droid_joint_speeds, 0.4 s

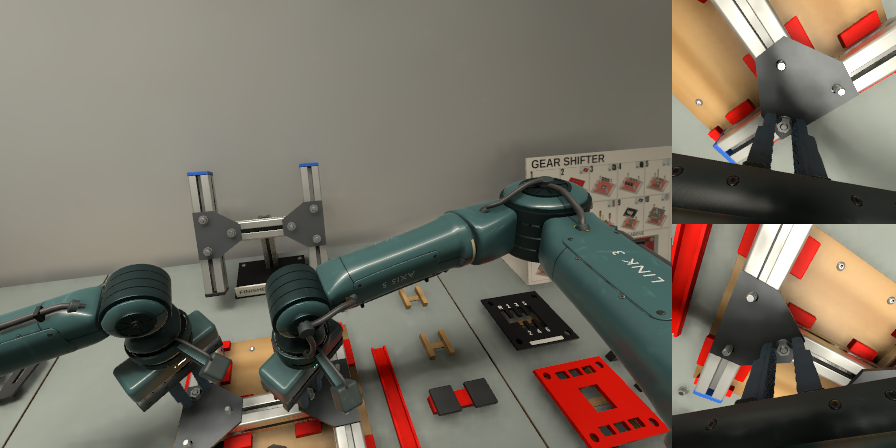R joints 85 18 -101 116 -100 81 -124, 324 -13 923, 0 0 -100, -67 74 0, 19. L joints 67 47 -81 124 72 -92 117, 355 156 924, 0 0 -100, -67 74 0, 19. Torso joints 439. Base. Camera 115 -16 1382, 79 -15 -59, -18 -98 0

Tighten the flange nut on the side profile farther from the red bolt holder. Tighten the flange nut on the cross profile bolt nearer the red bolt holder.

[0.03, 0.00, -0.04, 0.00, 0.02, -0.04, -0.84, 1.00, -0.08, -0.01, 0.09, 0.00, -0.03, -0.06, 0.83, 1.00, 0.000, 0.000, 0.000, 0.000]
